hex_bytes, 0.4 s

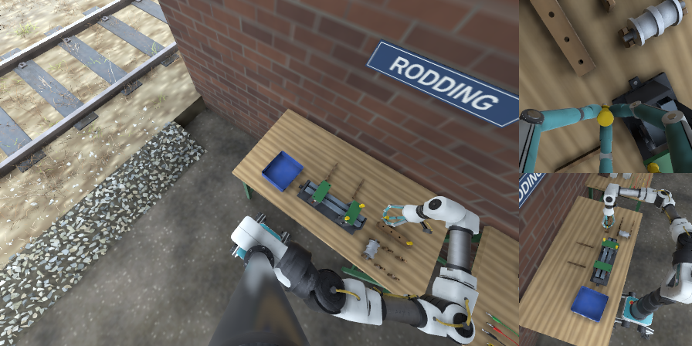R 675 954 114, -7 100 1, -99 -7 13, 9, tips 0 -12 200, 9 5 199, -9 6 199. Base. Camera 1117, -1 93 36, 100 1 0

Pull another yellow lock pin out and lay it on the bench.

9F24119C0800800800FFF800800800800800800800800800800800800
